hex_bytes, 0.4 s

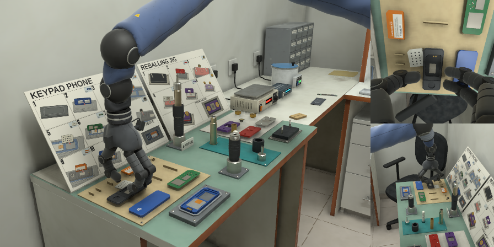R -167 474 828, 1 100 1, 80 0 -60, 46, tips 0 -35 159, 15 33 161, -15 33 161. Camera 508, -1 35 94, 100 3 0

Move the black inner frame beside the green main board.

809803862800800802B32800800800800800800800800800
